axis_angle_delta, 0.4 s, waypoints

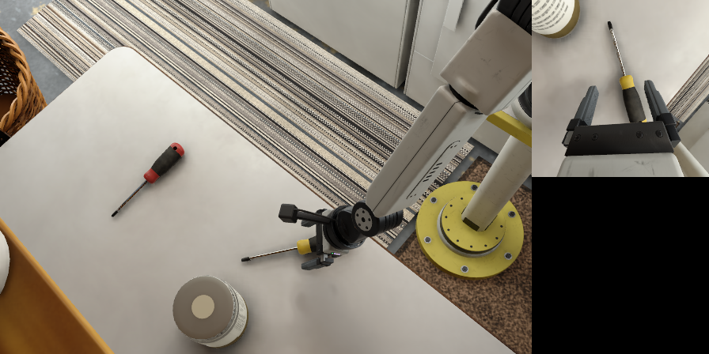R 577 -162 67, 39 -44 -81, -74 -67 1, 68. Camera 719 50 927, -20 -38 -90, -68 72 -15

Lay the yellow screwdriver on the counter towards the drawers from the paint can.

position: -1.6 0.3 -0.2; rotation: -0.32 -0.23 0.92 3.8
